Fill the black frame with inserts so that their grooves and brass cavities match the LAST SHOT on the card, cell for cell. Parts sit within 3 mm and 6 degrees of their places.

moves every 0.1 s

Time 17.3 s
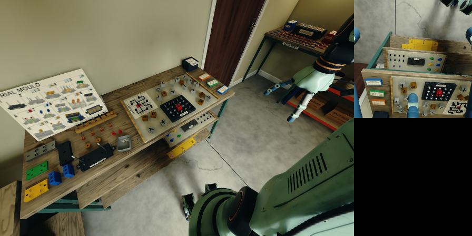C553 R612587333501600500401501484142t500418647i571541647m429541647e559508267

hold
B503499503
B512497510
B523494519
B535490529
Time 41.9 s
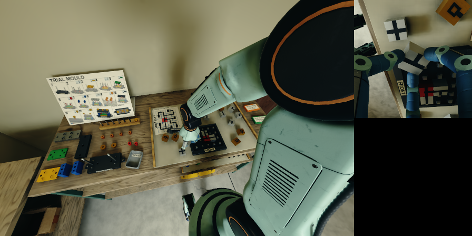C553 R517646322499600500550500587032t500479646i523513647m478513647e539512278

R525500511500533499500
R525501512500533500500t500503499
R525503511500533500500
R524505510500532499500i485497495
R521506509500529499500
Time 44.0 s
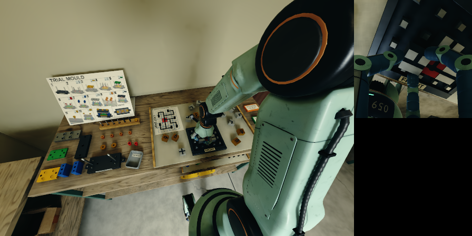C553 R536655330501600501598499518034t500478646i524513647m477513647e544516288

Rt500495500i504503500m496503500
Rt500489500i508505499m492505499
Rt500490501i505503500m494503500
hold
hold
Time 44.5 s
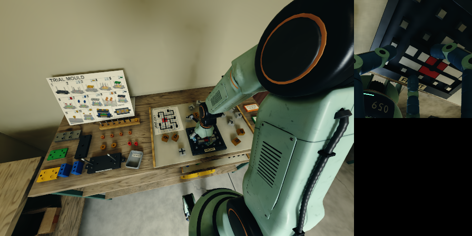C553 R536655330501600501598499518053t500466647i531517647m470517647e544516288

R500496500
R500491501
R502488503
R506487506
R514490515
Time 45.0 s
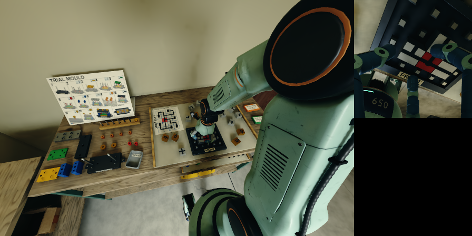C553 R537650332501600502598499518054t500465647i531517647m469517647e545514285

R522495524
R528499532499499500500
R532500537
R535501539500499500500
R535500538
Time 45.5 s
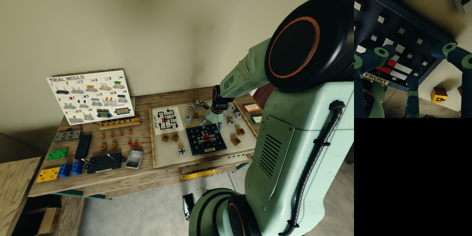C553 R553649348500600500598500519054t500465647i531517647m469517647e551519294

R534500538
R534501538500499500500
R535504539
R534507538
R532510536
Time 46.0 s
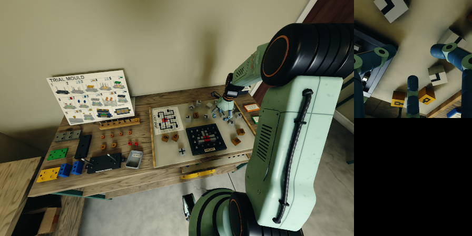C553 R572650369500600500598500520054t500465647i531517647m469517647e559529307

R528512532501499500500
R520511523
R513508514
R505504506
hold
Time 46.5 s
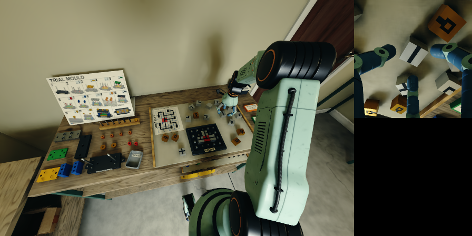C553 R582655380500600500598500521054t500465647i531517647m469517647e565538314

hold
hold
R501504501
R501508501t500506500i494497500m506497500
R500510500t500512500i489494500m511494500
